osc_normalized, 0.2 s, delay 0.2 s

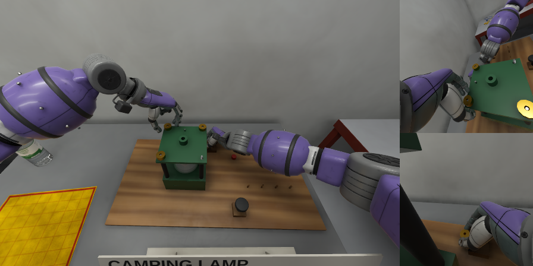R 607 -18 755, 5 59 -81, 100 -9 0, 11, tips 16 29 125, 15 65 125, 7 43 74, -10 40 66. L 533 105 938, 0 0 -100, -57 82 0, 42, tips 15 -19 124, 24 -75 125, 7 -76 126, -10 -40 66. Base. Head 0 47. Camera 174 0 1287, 68 0 -73, 0 -100 0

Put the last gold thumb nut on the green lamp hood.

[-0.001, 0.000, 0.029, 0.000, 0.000, 0.000, 1.00, 0.006, 0.058, -0.019, 0.012, -0.065, -0.023, 0.000, 0.000, -0.014, 0.000, 0.002, -0.020, 0.000, 0.000, 0.000, 0.000, 0.000, 0.000, 0.12, 0.000, 0.000, 0.000, 0.000, 0.000, 0.000, 0.000, 0.000, 0.000, 0.000, 0.000, 0.000, 0.000, 0.000, 0.000, 0.000, 0.000]
